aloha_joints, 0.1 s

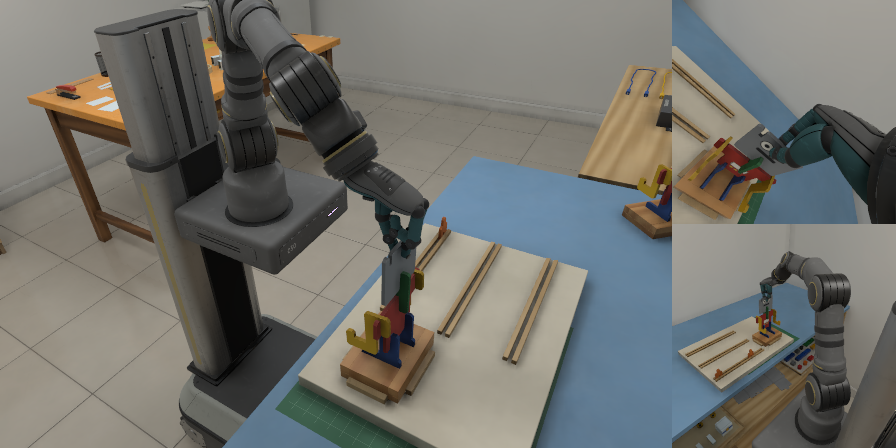R joints 33 14 -2 85 28 49 -45, 510 -226 231, 5 1 -100, 100 -4 5, 0, tips 13 31 105, 14 44 106, 5 37 55. Torso joints 466. Base. Camera 707 -646 586, -47 68 -56, 84 54 -5
[0.580, 0.248, -0.038, 1.492, 0.497, 0.854, -0.792, 0.00, 0.013, 0.031, 0.105, 0.014, 0.044, 0.106, 0.005, 0.037, 0.055, 0.466, 0.000, 0.000, 0.000]

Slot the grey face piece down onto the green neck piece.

[0.578, 0.250, -0.038, 1.483, 0.494, 0.860, -0.785, 0.01, 0.013, 0.030, 0.105, 0.014, 0.045, 0.106, 0.005, 0.037, 0.054, 0.466, 0.000, 0.000, 0.000]
